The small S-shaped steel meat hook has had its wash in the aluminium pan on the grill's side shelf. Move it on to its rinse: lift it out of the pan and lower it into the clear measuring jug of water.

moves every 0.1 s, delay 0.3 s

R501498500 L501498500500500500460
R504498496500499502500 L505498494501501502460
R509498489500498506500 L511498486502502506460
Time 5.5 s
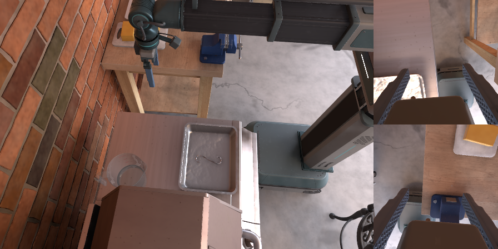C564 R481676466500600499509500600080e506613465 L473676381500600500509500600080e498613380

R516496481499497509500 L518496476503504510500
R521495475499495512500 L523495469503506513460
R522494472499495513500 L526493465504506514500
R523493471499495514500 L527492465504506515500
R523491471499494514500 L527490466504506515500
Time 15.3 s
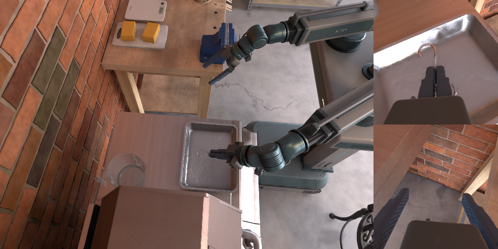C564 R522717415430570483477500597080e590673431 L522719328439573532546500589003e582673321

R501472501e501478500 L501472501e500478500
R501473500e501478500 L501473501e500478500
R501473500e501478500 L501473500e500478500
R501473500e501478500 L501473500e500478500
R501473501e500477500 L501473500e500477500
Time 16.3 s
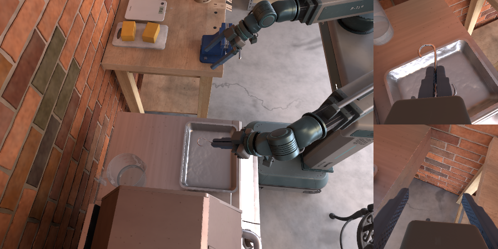C564 R521692415430569483477500597080e590648431 L522694328439573532546500589003e582648321

R501473501e500478501 L501473501e500478500
R501473501e500478500 L501473501e501478500
R501474500e500477500 L501474501e500477500
R501477500e498478500 L501477500e498478500
R501482501e497481499 L501482500e498481501
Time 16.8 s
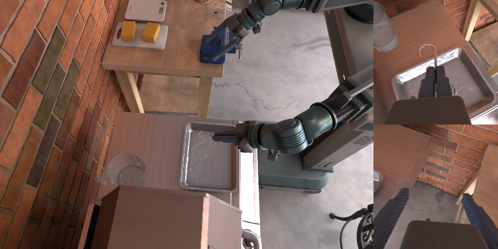C564 R521681415430569483477500597080e590638431 L522683328439573532546500589003e582638321

R501488501e499488500 L500488501e499488500
R501494501 L501494501
hold
hold
hold
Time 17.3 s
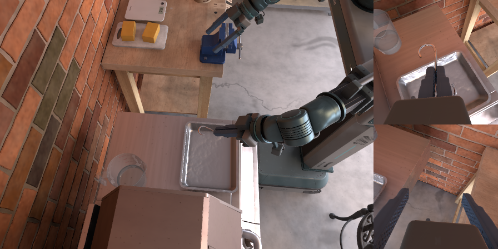C564 R522672415431571484477500597080e589627431 L522674328440574531546500589003e581627321

L491499498
L481499495
L471499493
L466499491
L463504490499498497500
L463509490497497493500
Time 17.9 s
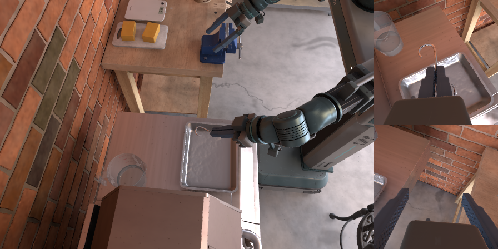C564 R522672415431571484477500597080e589627431 L518674327440574531546500589003e577627320

L462514491496496490500
L463516490495494488500
L463516491494494487500
L462515490494494487500
L463513490494494487500
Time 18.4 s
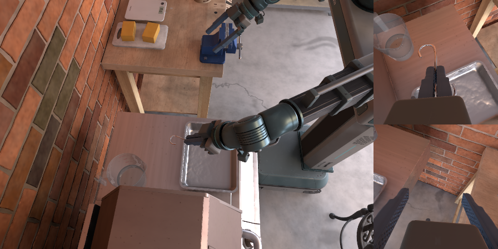C564 R521672415431571484477500597080e589627431 L496679321448582525541499591003e548627317

L463512490494494487500
L463510490494494486500
L464508490494494486500
L464506491495494487500
L464504490495494487500
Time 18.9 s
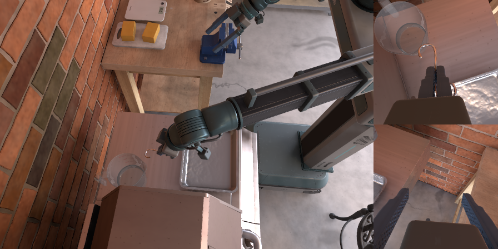C564 R521672415431571484477500597080e589627431 L478686316466593512532500595003e522627318

L466503491495495487500
L471501492495496489500
L478499494496497492500
L485498496497497494500
L492498498
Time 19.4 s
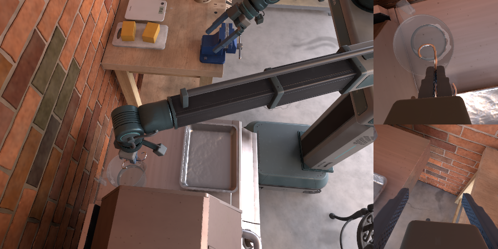C564 R521672415431571484477500597080e589627431 L458690311490599499521503598003e488627319

hold
hold
hold
L502498499
L503498498
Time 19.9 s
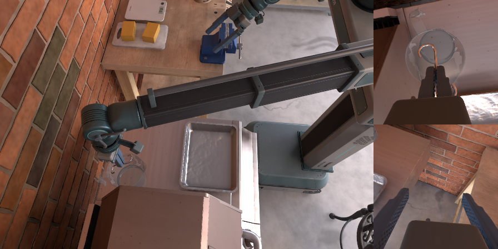C564 R521672415431571484477500597080e589627431 L450690309499600495518505598003e474627319

L503498498
L503498498500501500500
hold
hold
hold
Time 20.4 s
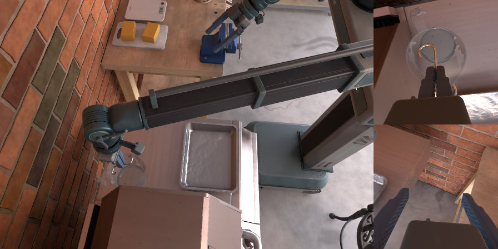C564 R521672415431571484477500597080e589627431 L451690308499600495518505598003e475627318

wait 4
R501500500 L501500501
R501504500e499506500 L501504501e498506500
R501511501e500513500 L501510501e499513500
R501518501e499518500 L501517500e499518500
R501523501e498522500 L501523500e499522499
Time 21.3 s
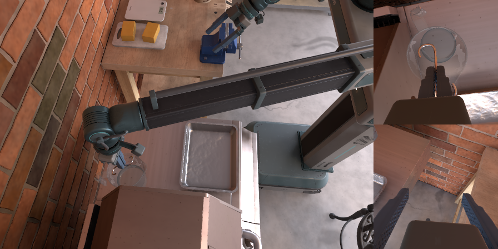C564 R521673414431571484477500597080e589628431 L451691307499600495519505598003e475628318

R501527500e496523499 L501527500e499523499
R501527500e497523499 L501527501e499523500
R501526501e498522500 L501527501e499522500
R502524501e500522500 L502526501e499522500
R502524501e500522500 L502527501e499522500
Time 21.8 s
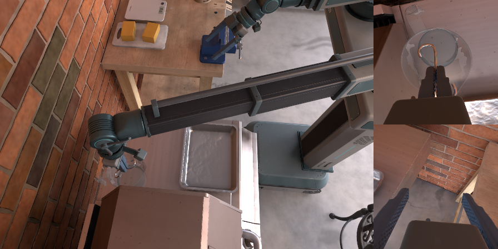C564 R521683415432572484477500597080e588637431 L451700307499600495519505598003e475637318

R501524501e499522500 L501528500e499522500
R501525501e499522500 L501527500e498522500
R501524500e499522500 L501527501e499522500
R501523500e500523500 L501526501e499523500
R501523501e500522500 L501526501e498522500
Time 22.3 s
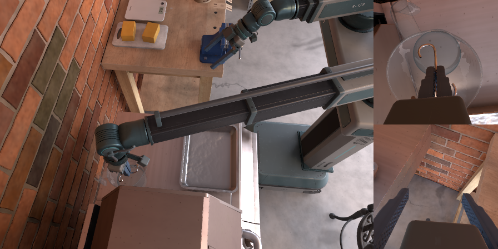C564 R521695415433572484477500597080e588650431 L451713307499600495519505598003e475650318

R501521501e501522501 L501524500e499522500
R501516501e503521501 L501518500e499521500
R502508500e502512501 L501510501e499512500
hold
R501498501
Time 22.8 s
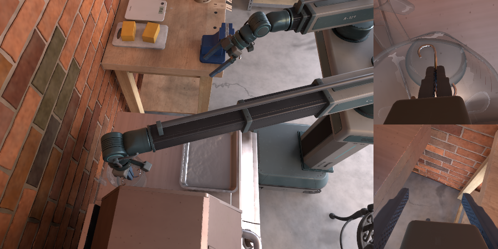C564 R521708415432571484477500597080e589664431 L451727307499600495519505598003e475664318

R501498501500500500500
L501498500
hold
L501498500500500500527
hold
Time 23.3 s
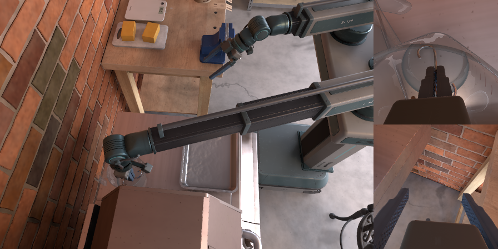C564 R521710415431571483477500597080e589665431 L451728307499600495519505598003e475665318

hold
hold
hold
hold
hold
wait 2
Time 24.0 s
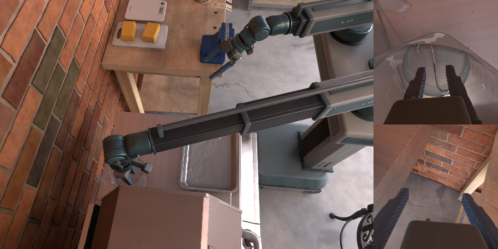C564 R521710415431571483477500597080e589665431 L451728307499600495519505598030e475665318

hold
R501497501 L501497501
R501493501e500495500 L501493501e499495500
R501487500e499488500 L501486501e499488500
R501480500e500482500 L501479500e499482500
R501474501e501478500 L501473500e499478500
R501470501e503477501 L501469500e499477501
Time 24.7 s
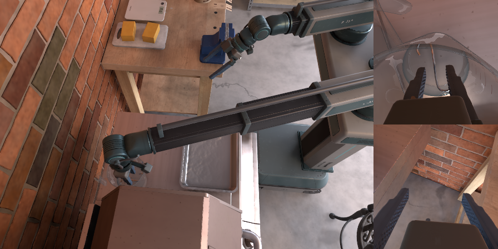C564 R521709415431571483477500597080e589665431 L451728307499600495519505598030e475665318

R501470501e503477501 L501469501e499477501
R501472500e502478500 L501469501e499478501
R501472500e501478500 L501468501e499478501
R501473501e501478500 L501469500e499478500
R502473501e501478501 L501469500e499478500
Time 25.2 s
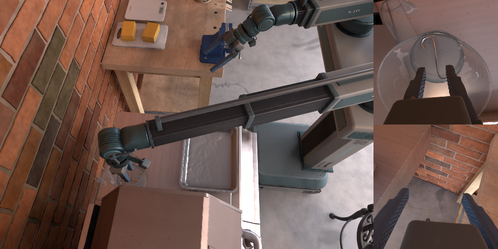C564 R521696415430570483477500597080e590651431 L451715307499600495519505598030e475651318

R501472501e501478500 L501469501e499478500
R501473500e500478500 L502469501e499478500
R501472501e500478500 L502469501e499478500
R501473501e500478500 L501469500e499478500
R502475501e499478500 L501471500e498478500
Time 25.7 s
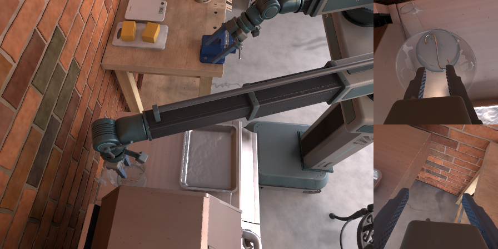C564 R521684415430569483477500597080e590641431 L451704307499600495519505598030e475641318

R501479500e497478499 L501476500e499478499
R501486500e497486499 L501483501e499486500
hold
hold
hold
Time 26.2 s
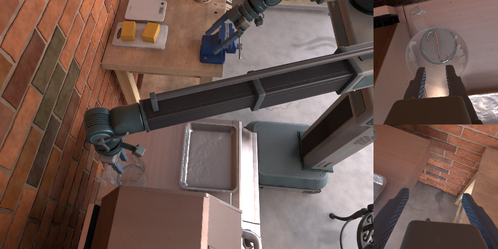C564 R521673415431570483477500597080e589629431 L451691307499600495519505598030e475629318

hold
hold
hold
hold
hold
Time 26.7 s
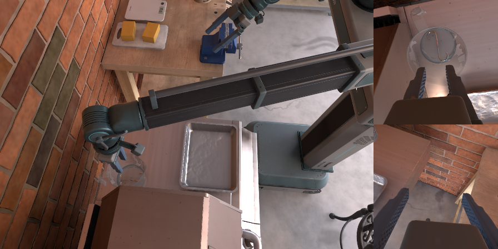C564 R521672414431571483477500597080e589627431 L451690307499600495519505598030e475627318

hold
hold
hold
hold
hold
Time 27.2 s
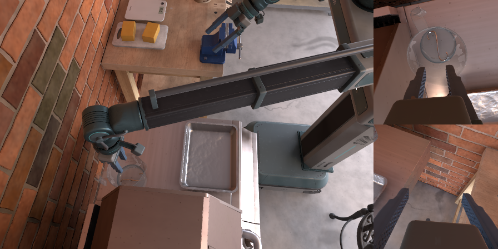C564 R521672414431571483477500597080e589627431 L451690307499600495519505598030e475627318

done
